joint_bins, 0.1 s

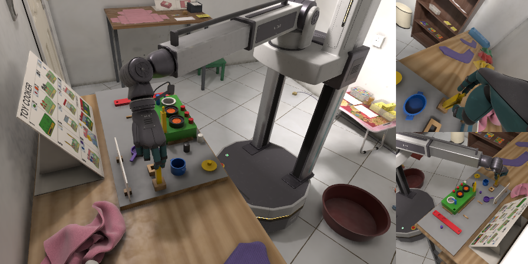R joints -9 88 300 35 -74 -72, 836 228 965, 0 0 -100, 26 97 0, 31, tips 15 25 122, 24 71 123, 7 71 123, -8 31 78, -18 32 70. Torso joints 695. Base. Camera 1080 712 1473, -49 -62 -61, -81 59 4

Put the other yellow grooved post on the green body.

128 126 129 128 130 126 83 128 129 128 128 128 128 128 126 128 128 128 128 128 128 128 128 128 128 128
